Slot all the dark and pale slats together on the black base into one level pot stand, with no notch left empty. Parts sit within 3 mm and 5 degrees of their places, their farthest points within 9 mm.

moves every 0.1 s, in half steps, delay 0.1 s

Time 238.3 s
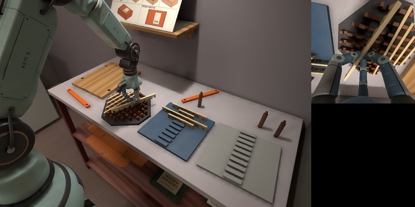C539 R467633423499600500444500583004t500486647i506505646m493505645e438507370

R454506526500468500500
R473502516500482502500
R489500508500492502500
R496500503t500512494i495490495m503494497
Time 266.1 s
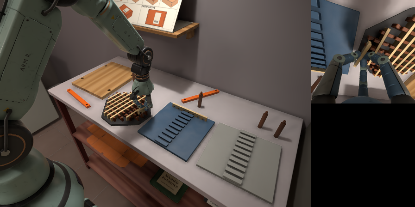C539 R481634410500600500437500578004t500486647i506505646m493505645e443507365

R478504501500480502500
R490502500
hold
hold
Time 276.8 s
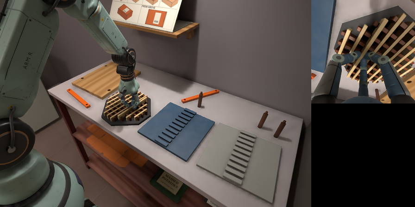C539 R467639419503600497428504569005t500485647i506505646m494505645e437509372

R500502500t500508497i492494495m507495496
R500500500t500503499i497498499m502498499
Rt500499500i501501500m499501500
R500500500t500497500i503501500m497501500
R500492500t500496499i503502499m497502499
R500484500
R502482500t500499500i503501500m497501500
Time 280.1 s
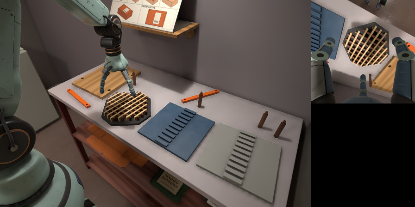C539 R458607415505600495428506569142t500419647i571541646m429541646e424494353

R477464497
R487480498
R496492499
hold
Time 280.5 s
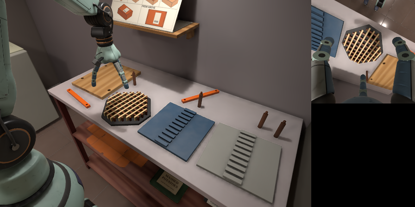C539 R452598414504600495428506569142t500418647i571541646m429541646e420491348

R500500500
hold
hold
hold
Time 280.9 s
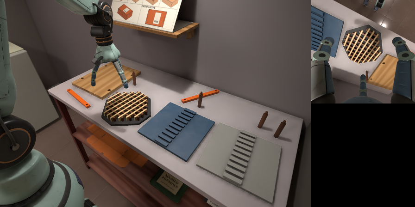C539 R452598414504600495428506569142t500418647i571541646m429541646e420491348

hold
hold
hold
hold
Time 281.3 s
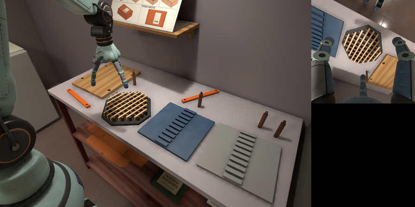C539 R452598414504600495428506569142t500418647i571541646m429541646e420491348

done
